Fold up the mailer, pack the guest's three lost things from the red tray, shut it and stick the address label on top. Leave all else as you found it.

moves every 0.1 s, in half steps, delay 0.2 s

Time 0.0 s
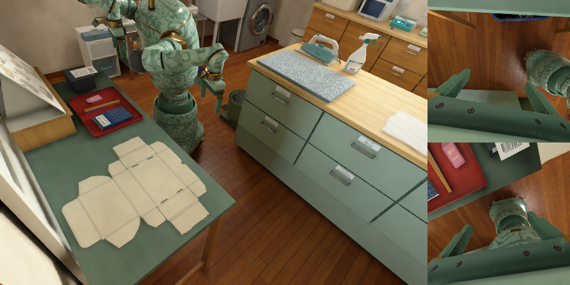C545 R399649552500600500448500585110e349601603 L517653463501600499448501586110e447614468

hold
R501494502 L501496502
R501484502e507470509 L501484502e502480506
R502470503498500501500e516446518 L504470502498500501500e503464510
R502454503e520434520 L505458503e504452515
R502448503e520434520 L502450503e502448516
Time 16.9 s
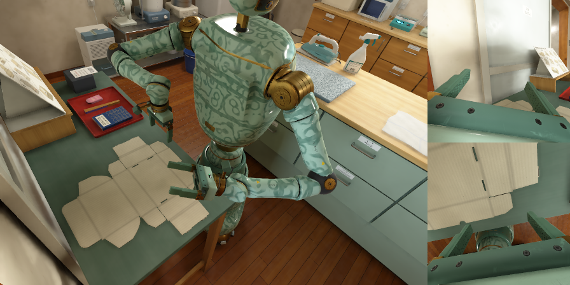C545 R468672433500600500433500574110e421620487 L486643356403477496486542590110e611648366

L484572502530494441500e468472456
L485548522563486451500e463484466
L488534533569482456500e462492474
L491528543569480458500e461498480
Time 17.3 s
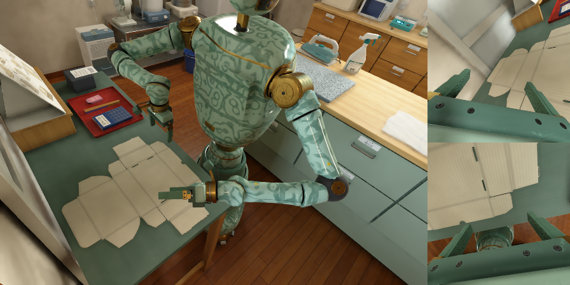C545 R468672433500600500433500574110e421620487 L483665357404526504522569570110e607637353

L498526550566478458500e461498483
L505522552559476459500e461496483
L511518553552476456500e461496483
L517516550547476456500e460496485
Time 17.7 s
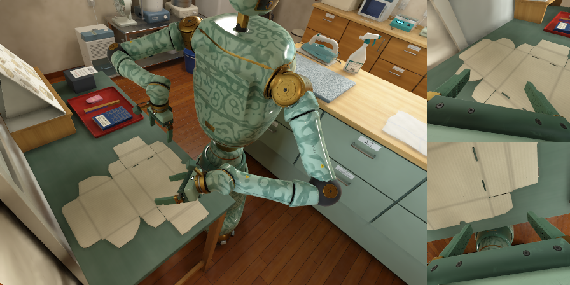C545 R468672433500600500433500574110e421620486 L481672366416552511524518596110e599637349

L521514547541476458500e463492486
L526510543533478458500e463490486
L529508541528478458500e463490486
L531504536523476459500e463490486
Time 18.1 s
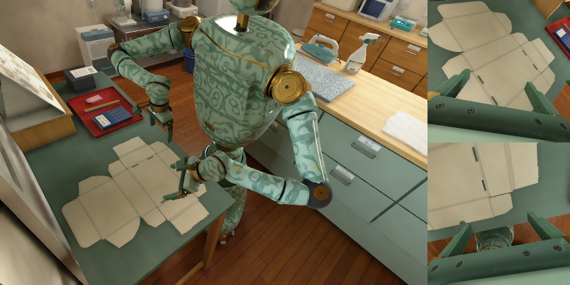C545 R468672433500600500433500574110e421620487 L485676378436574520502475597110e590635345

L533502530517478461500
L537502524513478462500
L536500520508480465500
L534496514504480469500
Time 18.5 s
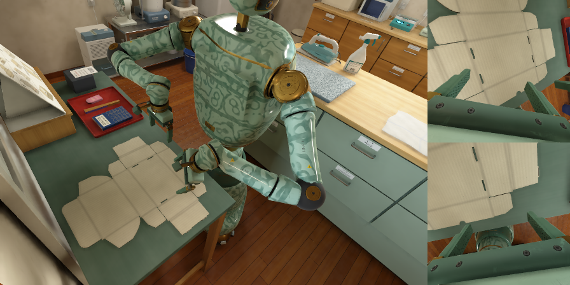C545 R468672433500600500433500574110e421620487 L492677384454586523480464591110e584634343

L533494510499482470500
L532494505498482471500
L530494502496482475500e475488494
L527492502494484479500e479492496
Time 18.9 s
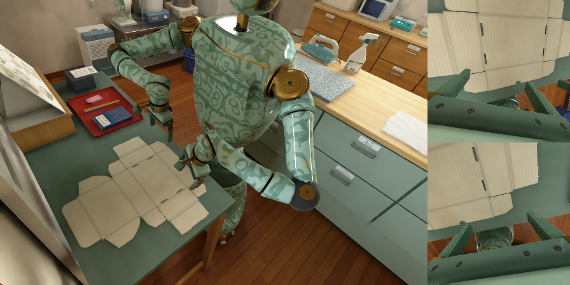C545 R468672433500600500433500574110e421620487 L499677387473594521459469586110e578631341

L526492500492486481500e478490495
L523492497492488483500e479488493
L519490495492490486500e483488495
L518490494491490489500e485488497
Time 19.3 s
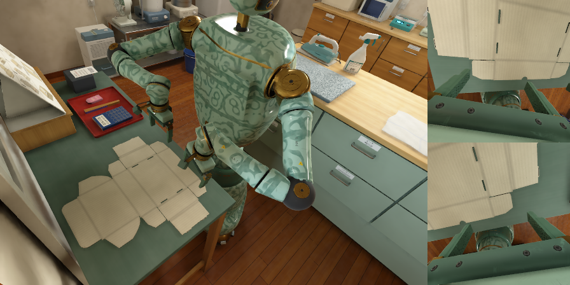C545 R468672433500600500433500574110e421620487 L506676387487598513444481581110e573628340

L515492493491490489500e486490496
L513494494493492491500e486492496
L511494494492494493500e488492497
L509494495493496495500e492494499
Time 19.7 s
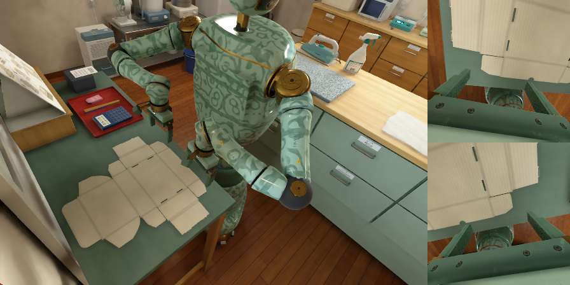C545 R468672433500600500433500574110e421620487 L510674386496600505436493577110e570625339

L508494497495496497500e492494499
L506496498498496497500e494496499
L503498498498498497500
hold
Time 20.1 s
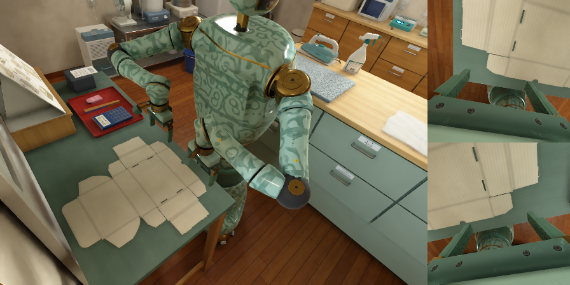C545 R468672433500600500433500574110e421620487 L511673385499600501434498575110e568624339

hold
R494536502499500498483 L500538500501500502483
R487574503498500497465 L499578496502500503465
R482592504495500497500 L499596496504500505500
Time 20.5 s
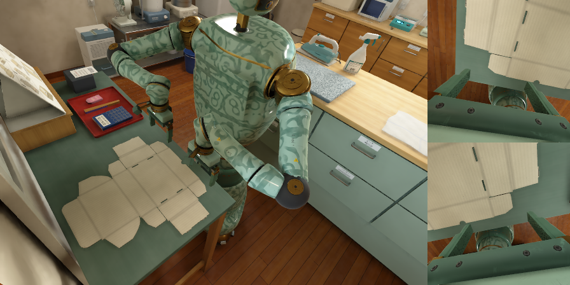C545 R468672433500600500433500574110e421620487 L512672384500600500433500574110e568624338

R484584502495500497500 L500588497504500505500
R491560505 L502562499e525540526
R497532502 L500534500e514524517
R500516500 L498516501e506510508
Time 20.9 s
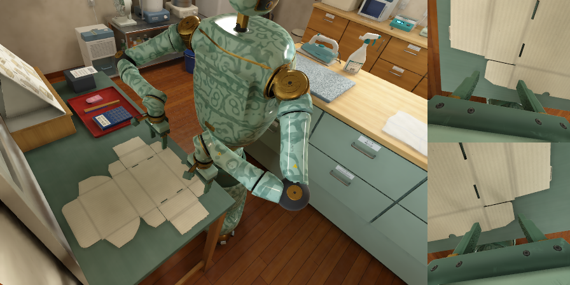C545 R465691433503600498433504574075e425633496 L512692384498600503433496574075e575637345

R502512499 L501512502e502506503
R503508500 L501508502
hold
L500502500
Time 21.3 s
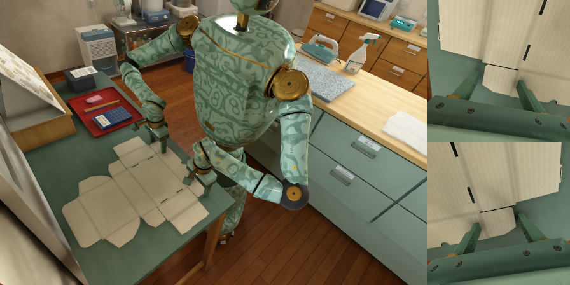C545 R465694433503600497433504574075e426634496 L511696384497600503433496574075e576638346

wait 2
R505502496 L497500505
R509502493 L490500510
R511502491 L490500510
R508500494 L495498507
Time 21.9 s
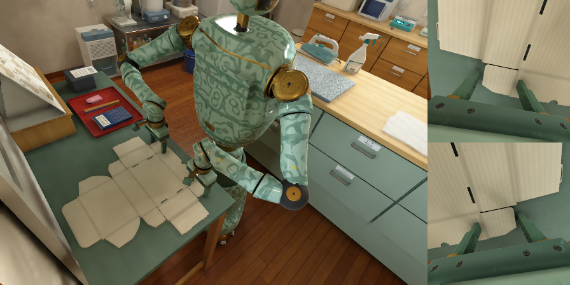C545 R465694432503600497433504574075e427634495 L511696385497600503433496574074e574639346

R503498495502500503500 L497496505498500497500
R503494495505500506500 L497494505493500495500
R503492495510500510500 L495492504488500491500
R505492496514498512500 L495490507487500487500
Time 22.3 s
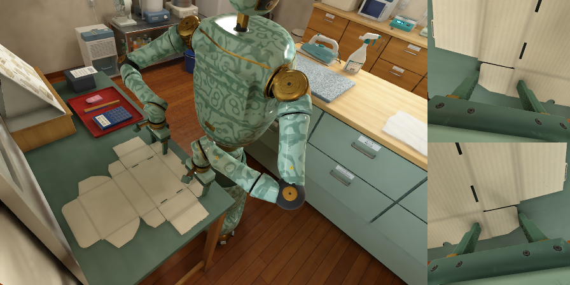C545 R466694432501600498433502575076e427634493 L510695385499600502433498574076e573639346

R506490495517498515500e509490440 L493490508485500484500
R508488494519500518500 L492486509482500484500
R511482489515500516500 L489482511484500487500
R512480486510498510500 L487480516490500490500
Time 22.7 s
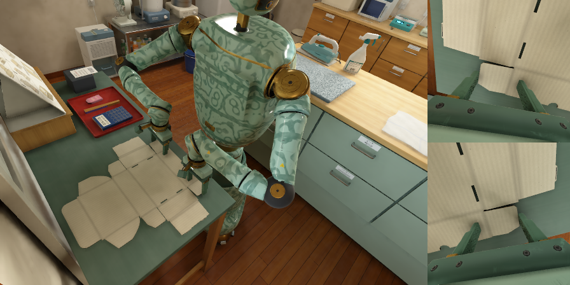C545 R466693431492599509434488574077e427632483 L510694385508599491433512574076e563637346

R510486487504498505500 L490486513
hold
R506500495
hold
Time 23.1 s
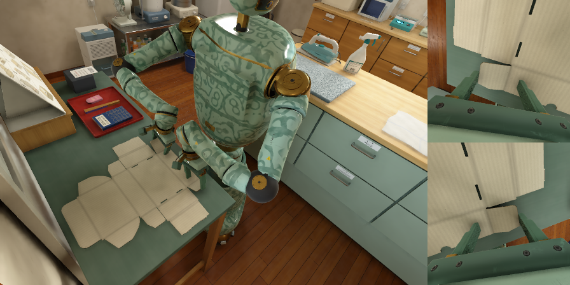C545 R467689430483597519436474572078e428627471 L509690387517597481435526572077e551632346

hold
R506502495498500497500
R502502499495500494500 L498500501505500506500
R492502509486500486500 L508502491513500513500
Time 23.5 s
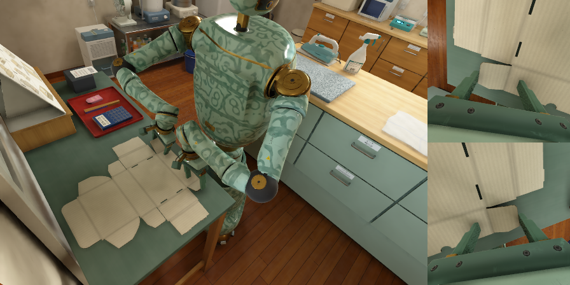C545 R467689430483597519435474572078e428627471 L509690387517597481435526572077e551632346

R486510514478500479500 L515510483520500520500
R488524514473500475500 L514524486526500523500e611538505
R498526507475500479500 L505526493523502523500e590534514
R505512496 L497512502
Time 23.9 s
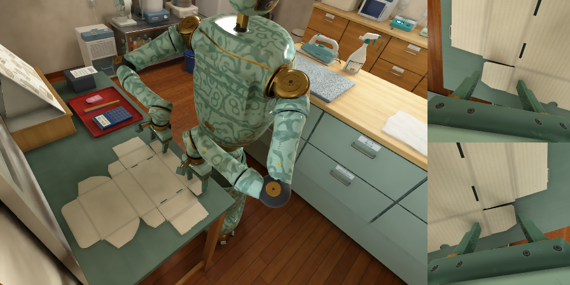C545 R465691432493599509433489574075e426630482 L510692385508599491433512573075e561635345

R507492489 L491492507
R510476487e499496483 L490476510
R511470489500500500495 L488468514501500502495
R518466484 L485466520
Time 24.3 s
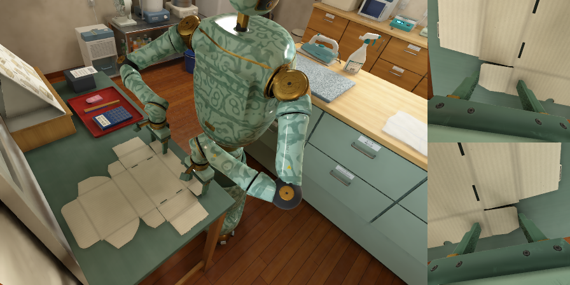C545 R466692431500600500433499574076e427634491 L510693385500600499433501574075e571639347

R524466476499500498485 L478468527501500502485
R529472469 L472474532
R529478469496500495488 L469478532504500502488
R532484470491500492500 L470484533509500508500
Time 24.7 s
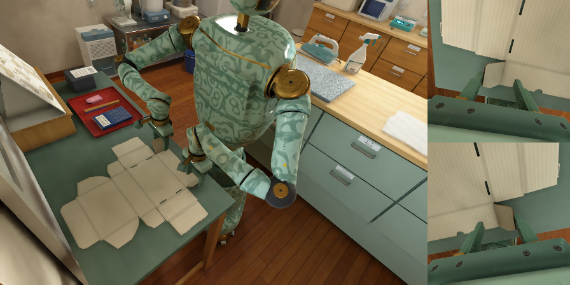C545 R470684426499600501433499574060e426630483 L505685390500600499433501574060e562636345

R531494471486500488489 L473494534514500512488
R527504473482500484500 L475504530518500516500
R523514477480500480491 L479514525520500520491e539542523
R519524482478500479500 L485524520522500521500
